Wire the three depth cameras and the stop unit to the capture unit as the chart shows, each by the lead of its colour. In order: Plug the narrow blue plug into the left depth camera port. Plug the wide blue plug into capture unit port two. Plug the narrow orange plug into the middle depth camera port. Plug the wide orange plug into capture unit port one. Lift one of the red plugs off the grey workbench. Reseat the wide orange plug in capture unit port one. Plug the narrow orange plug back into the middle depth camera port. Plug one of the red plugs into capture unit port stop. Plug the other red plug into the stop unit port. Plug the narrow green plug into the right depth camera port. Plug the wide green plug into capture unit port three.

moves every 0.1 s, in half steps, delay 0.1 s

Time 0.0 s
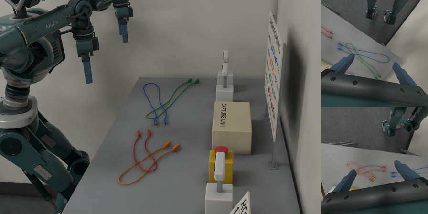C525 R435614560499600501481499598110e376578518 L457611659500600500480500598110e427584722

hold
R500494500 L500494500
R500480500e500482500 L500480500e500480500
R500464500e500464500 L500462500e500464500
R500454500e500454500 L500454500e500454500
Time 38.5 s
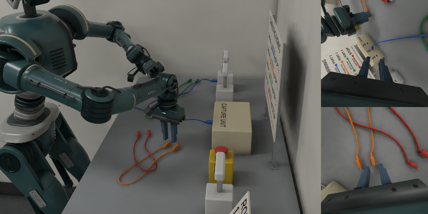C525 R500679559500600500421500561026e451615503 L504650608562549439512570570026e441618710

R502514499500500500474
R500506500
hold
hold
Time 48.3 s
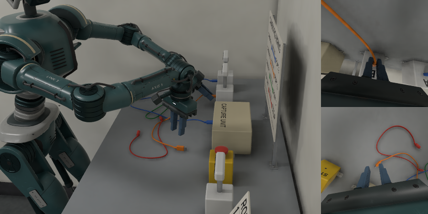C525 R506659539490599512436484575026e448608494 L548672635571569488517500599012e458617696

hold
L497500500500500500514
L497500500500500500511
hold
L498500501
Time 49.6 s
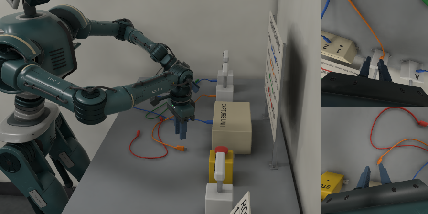C525 R509665542497600509468490594026e448612496 L530660629569568476516517597023e451614704

R514530514493552498500 L420474413448500509500
R514532514493552498500 L420472413448502509500
R514530514493550498500e513506528 L423472416448502509500
R512524511494542499500 L437478430457500507500
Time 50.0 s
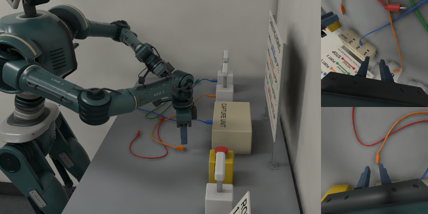C525 R512672545500600504506496600026e450615501 L513654611565559452514552584030e448617706

R509516508496532501500 L453484450470500504500
L475490474484500503500
R501502502500504500500
hold
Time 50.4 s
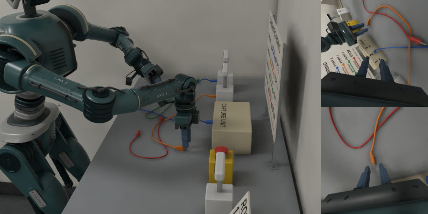C525 R514676547500600500529500596026e452615506 L503651600563549440512571570030e446623705

hold
hold
L500500500
R497504500500502500500
R493510501499504498500
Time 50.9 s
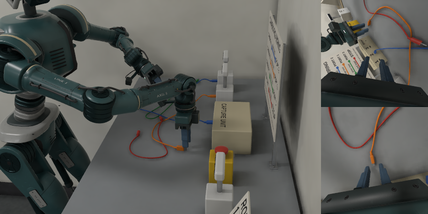C525 R514676547500600500529500596026e452616506 L503651600563549440512571570030e446623705

R490518500
R493524501500502500500
R497524500
R500518500
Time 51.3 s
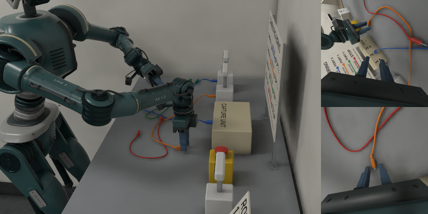C525 R512680547500600500531500595026e451617505 L503650600563549440512571570030e446623705

R500512500500500500474
hold
hold
hold
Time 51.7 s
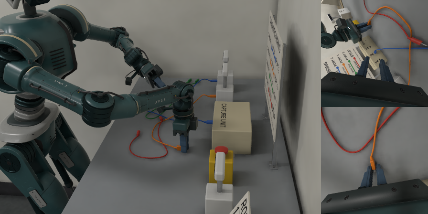C525 R512682547500600500531500595009e451619505 L503650600563549440512571570030e446623705

hold
hold
R500484500 L499502496
R498456501 L498508488
R497440521513498497500 L499512483
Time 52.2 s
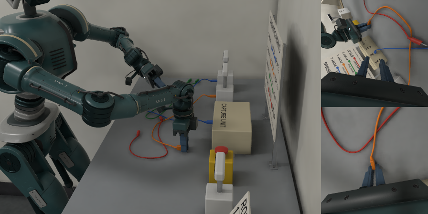C525 R512681547500600500531500595008e451618505 L503651599563549440512571570030e446623704

R492442553534494490500 L498516478
R487458581551490486500 L498518476
R485472595558488486500e474532472 L497518474e513516479
R484482599561488486500 L497516474
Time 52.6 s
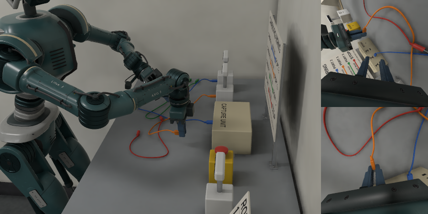C525 R511669557506598521527478594008e448618500 L502654595563549440512571570030e448628701

R485484601562488487500 L497516474
R486484590556488490500 L496516477
R489488569545492491500 L497512484
R495492544529496494500 L497508490500502500500
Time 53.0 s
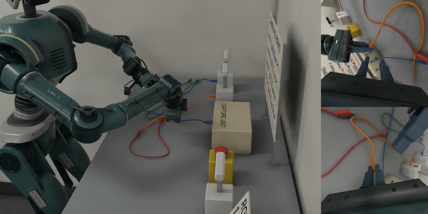C525 R508666576512579560515439578008e443628499 L502657590563549440512571570030e450631696

R498498520 L499504496
R499500506503498500500
hold
R499500498500500500500
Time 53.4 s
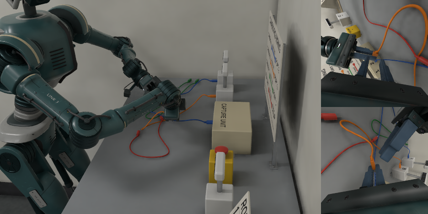C525 R507665582512571570512429570008e441632500 L502658588562549439512571570030e450632695

hold
hold
L504510489
L508522478500498500500
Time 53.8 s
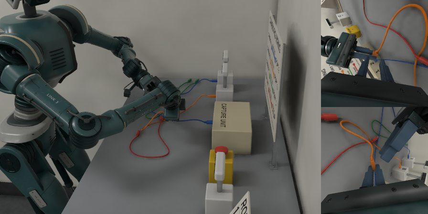C525 R507665582512571570512429570008e441632500 L501658588562549439512571570030e450632695

L508526472
L507524474
L503516482
L501512489
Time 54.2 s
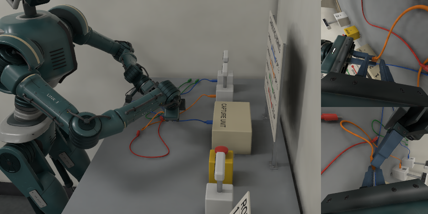C525 R507665582512571570512429570008e441632500 L503662584563549440512571570030e451637690

L501506494
hold
hold
L500500500500500500470
hold
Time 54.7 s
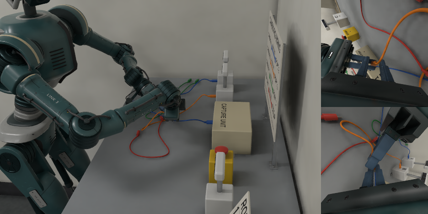C525 R507665582512571570512429570008e441632500 L503664582563549440512571570030e451638688

hold
hold
hold
hold
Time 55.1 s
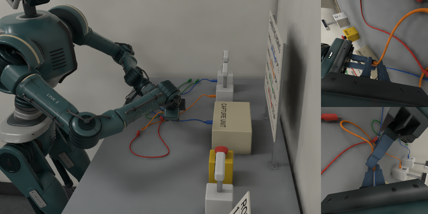C525 R507665582512571570512429570008e441632500 L503665582563549440512571570016e451638688

hold
hold
R500500500500500500514
R500500500500500500512
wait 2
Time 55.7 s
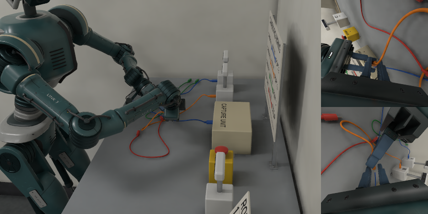C525 R507665582512571570512429570020e441632500 L503665582563549440512571570016e451638688

R502490490
R503472472
R499456454 L508500506510500497500
R492446444 L524500516529500494500
R483442433497496500506 L540502524545500491500e546460480
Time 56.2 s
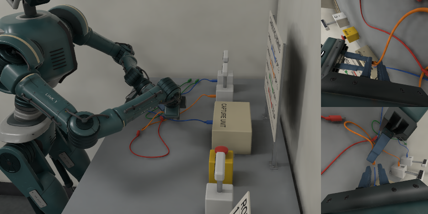C525 R507660577513571570512429570020e440630496 L504665582563550441512569571016e452638688

R472440416494490499500 L551504530556500490500
R455464405488476495500 L557504534564500489500
R438500398479458487500 L559506534566500489500
R429530398472446479500e451482444 L566516526559500490500
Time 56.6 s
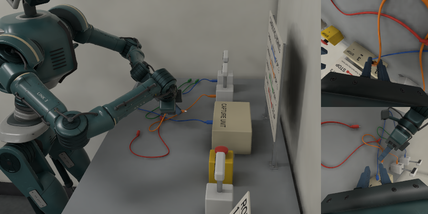C525 R501648560509574567505432574026e435624485 L514665588567564463516536592016e462630682

R427542399474440475500e443484444 L577534514548500492500e537482441
R434542412480444475500 L572542500532500494500e526492444
R448534431485456479500 L555540491
R466522458491472486500 L532528489
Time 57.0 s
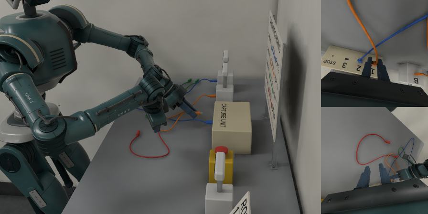C525 R488654542499583556468447579026e423621474 L527670592571569485517503598016e469626671

R485510482495486494500 L513514494500500500500
hold
R500500500
hold
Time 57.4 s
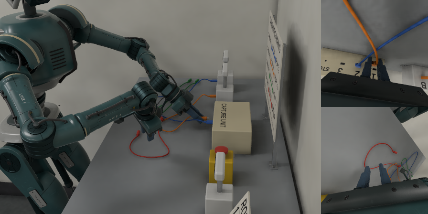C525 R482658534498586551450455574026e419620471 L533674590571569488517499598016e470627667

L501498502
L504496505
L505494506499500498500
L508492506
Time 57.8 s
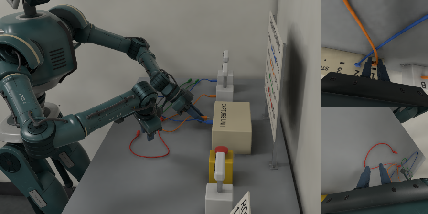C525 R482658535497586551451455574026e419620471 L533674590571569488517500598016e470627668

L508492506
L508492506498498501500
L508496504
L511498501
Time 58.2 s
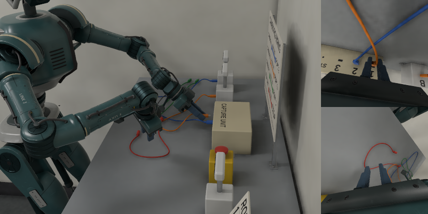C525 R482658535498586551451455574026e419620471 L535673592571569488517500599016e470626669

L512498498
L512498498
L512500498
L512502498
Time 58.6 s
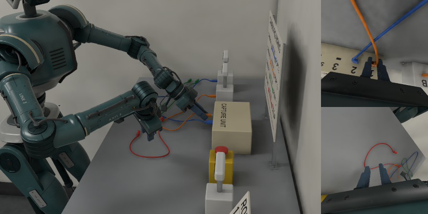C525 R482658535498586551451455574026e419620471 L537672592571569488516501599016e470625668

L512500498
L512500498
L514500498
L517500499
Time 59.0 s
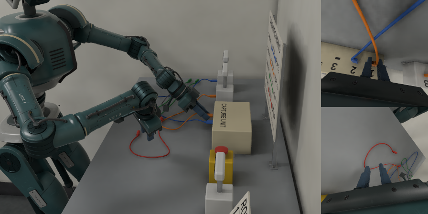C525 R482658535498586551451455574026e419620471 L539672591571569488517501599016e471625667

L520500499
L523500496500500497500
L522500498
L526500497
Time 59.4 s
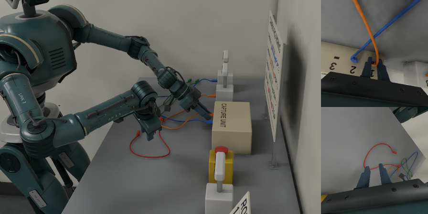C525 R482658535498586551450455574026e419620471 L540672591571570488517500599016e471625666

L504504499500500500500
L503502500
hold
hold
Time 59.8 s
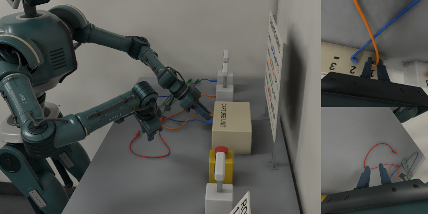C525 R482658535498586551451455574026e419620471 L540672591571570488517500599016e471625666

hold
hold
L500502500500500497500
L497500503
L496500501499500498500
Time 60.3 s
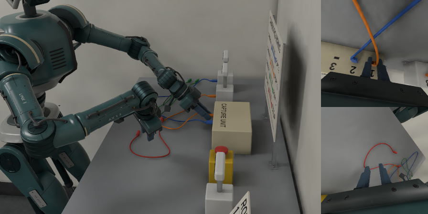C525 R482658535498586551451455574026e419620471 L540672591571569488517500599016e471625666

hold
hold
L498498501
hold
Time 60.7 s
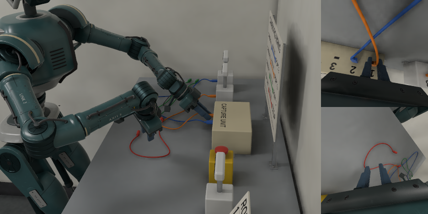C525 R482658534497586551451455574026e419620471 L540672591572569487517501599016e471626666

hold
hold
L500500500
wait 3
L500500500500500500515
L500500500500500500511
hold
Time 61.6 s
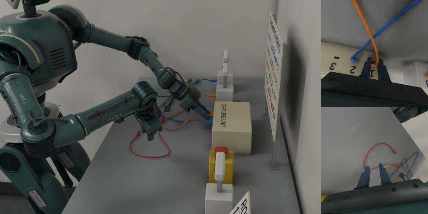C525 R482658535498586551451455574026e419620471 L540672591572569488517501599023e471626666

hold
R501500507499498498500 L494494502
R506502532498488491500 L471476506
R510504562497476487500 L450456518
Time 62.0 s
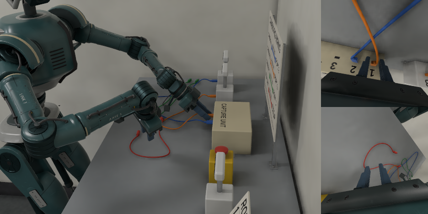C525 R482658536498587550449456574026e419621471 L539671591572569488516500599027e471626667

R512506586496466480500 L446450548
R515508599498460476500 L455458577500500500503
R516508604500456474500 L468472599e464470595
R517508605502456475500 L477482610e454466598
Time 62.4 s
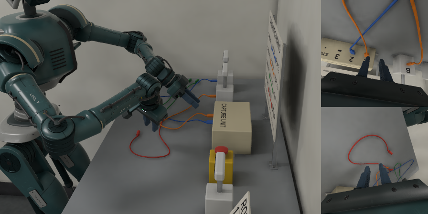C525 R485660554498588548426466558026e428624479 L529662603572568487517500599030e467623679

R517508602504456473500 L484486615500500500496e443466597
R516508604507456474500 L484488615e435464593
R517508605508456475500 L485488614
R517508605512454477500 L485486614
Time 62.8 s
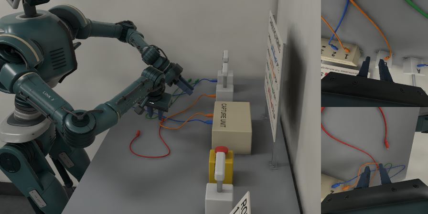C525 R489662576499586551407481530026e439627492 L525659627572568487517500599026e456615699

R516508604513454479500 L485486614
R515514602515454480500 L485488614
R513532591514458483500 L484488612
R512550571513468487500 L484488606
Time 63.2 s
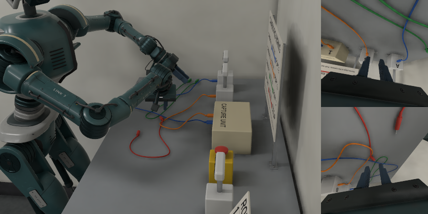C525 R493664598493581558400494496026e447630509 L522656650572568487517500599026e439606715

R508556538508482491500 L488490588
R502550512 L493492563500498503500
R500530497 L497496531
hold
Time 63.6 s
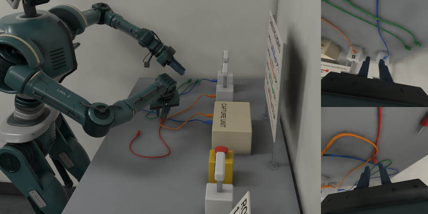C525 R494675605490579561401500484026e447634518 L519654667571569487517501599026e425598721

hold
L500500500
R500500500500500500492
R499504498500496500500
R499508496501494502500
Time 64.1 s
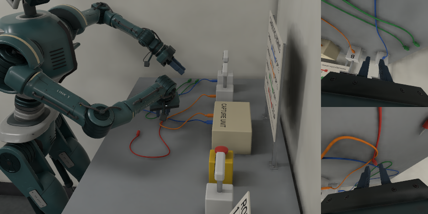C525 R494675604491579561401500484021e447635518 L519654667571569488516501599026e425598721

R498512494501492502500
R498512494500492500500
R496510495498492501500
R496510495498492501500
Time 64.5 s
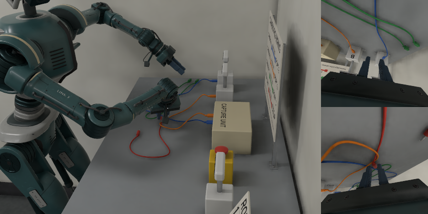C525 R493678603487579560402500479018e447635519 L519654667571569488516501599026e425598721

R499508498500494500500
R498508504
R499506508
R499506511
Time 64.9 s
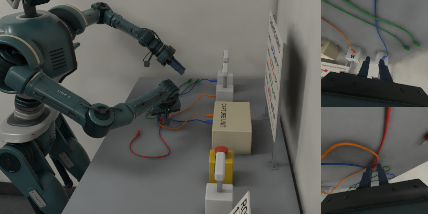C525 R493679604484579560403500475018e447635520 L519654667571569488516501599026e425598721

R499506511
R499506511
R500500500
hold
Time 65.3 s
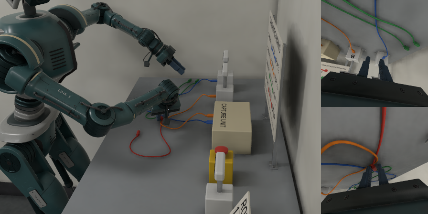C525 R493680606485579560403500475018e447636522 L519654667571569488516501599026e425598721

hold
hold
hold
hold
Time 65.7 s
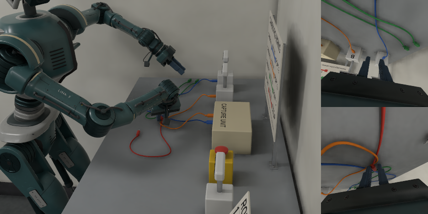C525 R493680605484579560403500475018e447636521 L519654667571569488516501599026e425598721

R500500500500500500482
hold
hold
hold
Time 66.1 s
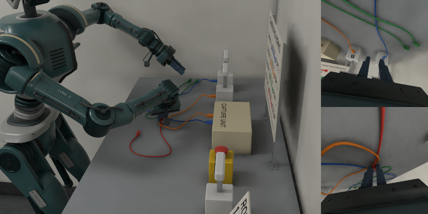C525 R493680605485579560403500475011e447636521 L519654667571569488516501599026e425598721

hold
hold
R500500500500500500515
R500500500500500500506
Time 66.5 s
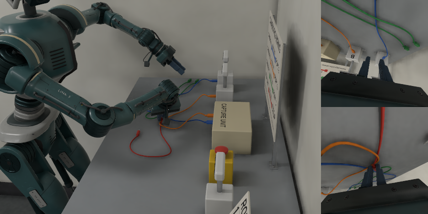C525 R493680605485579560403500475011e447636521 L519654667571569488516501599026e425598721

hold
R498498504
R498498510
R497500513
